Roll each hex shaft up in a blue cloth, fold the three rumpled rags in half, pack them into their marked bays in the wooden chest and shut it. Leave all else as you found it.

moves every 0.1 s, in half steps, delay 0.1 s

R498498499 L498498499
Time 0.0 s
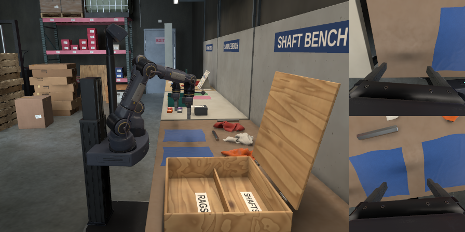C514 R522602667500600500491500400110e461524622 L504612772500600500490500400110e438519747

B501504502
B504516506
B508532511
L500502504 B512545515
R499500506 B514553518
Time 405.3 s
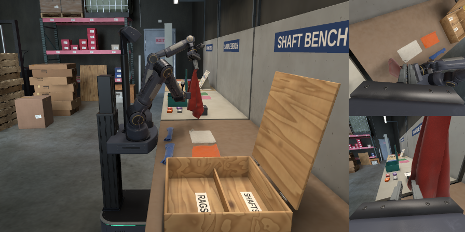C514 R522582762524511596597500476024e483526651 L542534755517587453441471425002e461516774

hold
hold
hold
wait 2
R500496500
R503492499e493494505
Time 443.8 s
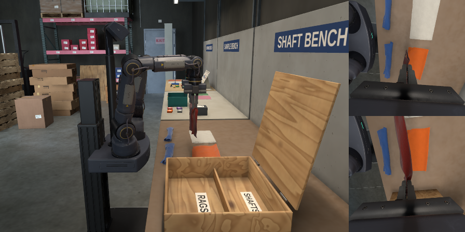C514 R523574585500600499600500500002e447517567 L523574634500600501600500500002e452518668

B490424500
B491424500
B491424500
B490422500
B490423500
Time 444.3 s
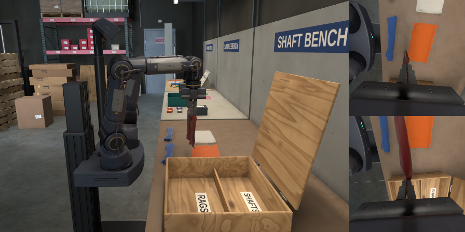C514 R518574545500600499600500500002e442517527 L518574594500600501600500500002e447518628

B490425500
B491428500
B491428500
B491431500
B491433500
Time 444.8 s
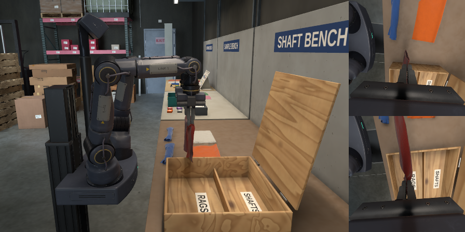C514 R513574507500600499600500500002e437517489 L512574556500600501600500500002e442518590

B492438500
B493440500
B493444500
B493449500
B494453500
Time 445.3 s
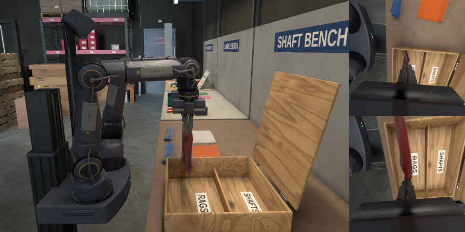C514 R509574476500600500600500500002e433517459 L508574525500600501600500500002e438518560

B495458500
B495463500
B496469500
B497474500
B498480500
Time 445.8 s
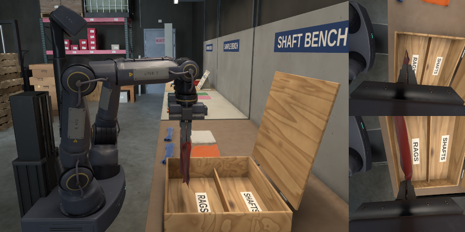C514 R507574458500600500600500500002e430517441 L506574507500600501600500500002e435518542

B498485500
B499492500
hold
hold
hold
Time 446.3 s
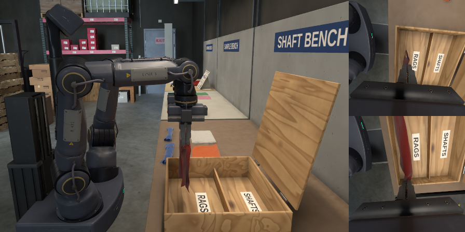C514 R506574454500600499600500500002e430517437 L505574503500600501600500500002e435518537

hold
R497498501
hold
hold
hold
hold
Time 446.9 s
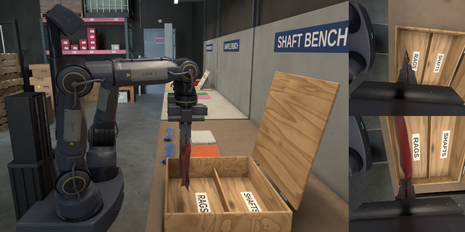C514 R506574454500600499600500500002e430517437 L505574503500600501600500500002e435518537

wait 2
R487522512499500502500 L491522513499500502500
R478544520500500504500 L484544523500500504500
R475556523500500504500 L477554527499500506500
R477554519502502505500 L478552520
R478552511502502505500 L480552512500502504500
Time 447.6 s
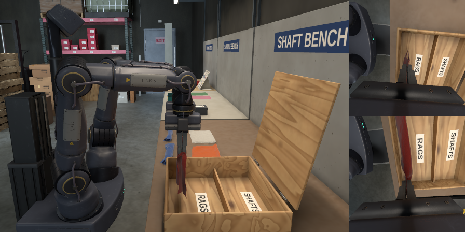C514 R502584458496600500600504500002e429517437 L502585507496600500600504500002e433517541

R479552505500500504500 L481552506499502506500
R479552502500500504500 L480552503499500506500
R479552502500500504500 L480552503500498504500
R481550502500500504500 L481550502500500504500
R485546499500500504500 L484546501500500504500
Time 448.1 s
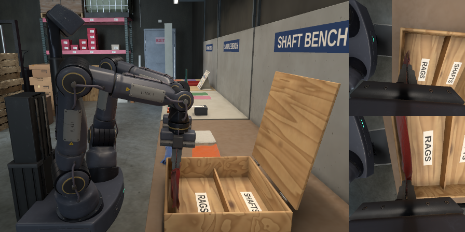C514 R497598459492600500600508499002e430517437 L497598508492600500600508499002e434517540

R491542500500500504500 L491542500500500504500
R497532501500500504500 L497534501
R506528501 L506528501501500503500
R511524501501500503500 L511524501500500504500
R516522499500500504500 L515522501500500504500
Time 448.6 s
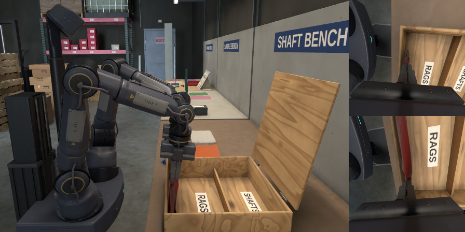C514 R497608459488599500599512499002e436518438 L498608508488599500599512499002e438519537

R520522501500500504500 L520522501500500504500
R523524503500500504500 L524522501500500504500
R527524500500500504500 L526524502499500506500
R528524498499500506500 L529524501499500506500
R529524501499500506500 L529526501499500506500
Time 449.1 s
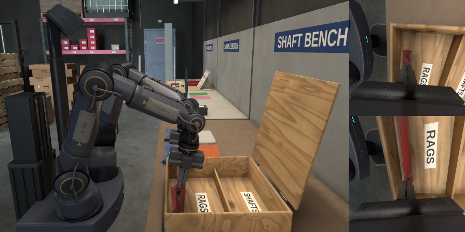C514 R504614459483599500599517499002e446521442 L504614508483599500599517499002e447524533

R529526501500500509500 L529526501500500509500
R529526501500500509500 L529528501500500509500
R530528499500500509500 L531530500500500509500
R531530500500500509500 L530530502500500509500
R533530501500500509500 L531530500500500509500
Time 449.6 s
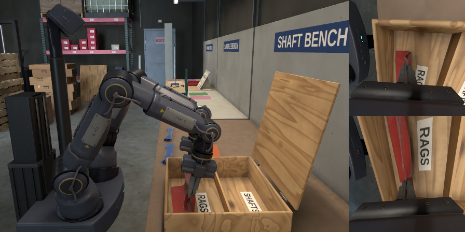C514 R512621459475597500597525499002e459528445 L513622508475597500597525499002e459532529

R530530502500500509500 L531528500500500509500
R517518502 L520518501
R506506501
hold
hold
